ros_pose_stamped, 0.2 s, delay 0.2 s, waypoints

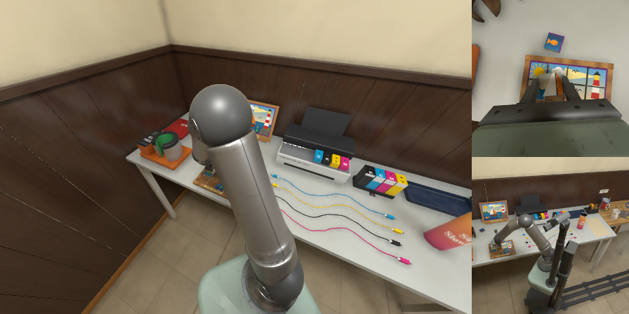R 549 21 71, 41 -29 -86, -58 -81 0, 47. Base. Head -21 45. Camera 8 121 678, 66 -25 -71, -36 -93 0
pose: {position: {x: 0.5486, y: 0.0211, z: 0.0714}, orientation: {x: 0.919, y: -0.295, z: 0.249, w: 0.078}}
gripper: {position: 0.0471}
base: {forward: 0.0000, left: 0.0000, turn_left: 0.000}
head: {pan: -0.367, tilt: 0.788}

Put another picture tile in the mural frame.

pose: {position: {x: 0.5301, y: 0.0249, z: 0.0574}, orientation: {x: 0.892, y: -0.370, z: 0.241, w: 0.099}}
gripper: {position: 0.0380}
base: {forward: -0.0001, left: 0.0000, turn_left: 0.000}
head: {pan: -0.375, tilt: 0.788}
